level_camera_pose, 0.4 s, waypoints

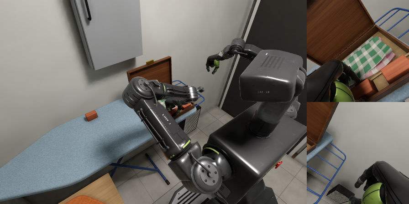R 356 580 921, 0 100 -1, -58 0 82, 10, tips 15 29 124, 16 64 125, 7 44 74, -10 40 66, -21 39 59. L 110 693 687, -1 100 0, 58 1 -81, 19, tips 15 -23 123, 16 -70 125, 7 -44 63, -10 -42 56, -22 -42 51. Base. Camera 1626, -1 67 74, 100 1 0
R589645480500600499442500582010t500500500i500500500m500500500r500500500l500500500 L528673422499600500558501419019t500500500i500500500m500500500r500500500l500500500 B500500500

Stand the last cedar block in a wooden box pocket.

Rl501500500 L525667421499600500558501419029t500507501i500494500m500501510r500501506l501502506
